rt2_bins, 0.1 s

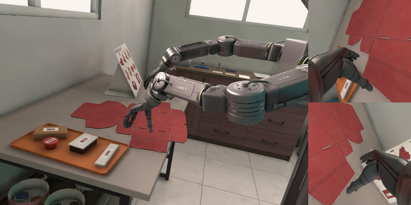R 690 -202 901, -6 -24 -97, 94 32 -14, 81, tips 13 -10 103, 18 89 104, 3 90 105, -11 90 102, -24 88 86. L 627 237 863, -8 24 -97, -95 27 14, 81, tips 13 10 103, 18 -89 104, 3 -90 105, -11 -90 102, -24 -88 86. Base. Camera 407 1018 1261, 21 -92 -34, -96 -26 12

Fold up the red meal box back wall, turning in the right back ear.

0 131 128 117 128 128 128 0 128 128 128 128 128 128 128 128 128 128 128 128 128 128 128 130 128 123 128 128 128 0 128 128 128 128 128 128 128 128 128 128 128 128 128 128 128 128 128 128
